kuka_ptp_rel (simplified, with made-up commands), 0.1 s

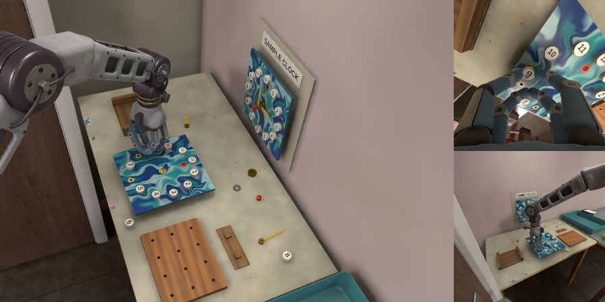R joints -37 49 76 1 62 87, 808 392 865, -11 -7 -99, 64 -77 -1, 16, tips 18 -17 146, 18 15 146, -18 4 146, -18 -7 146. Torso joints 371. Base. Camera 630 -412 1723, 32 60 -73, 91 -40 7

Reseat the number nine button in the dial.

PTP_REL {A1 0.00, A2 -0.40, A3 0.21, A4 -0.01, A5 0.06, A6 -0.74}
GRIP(2.1)
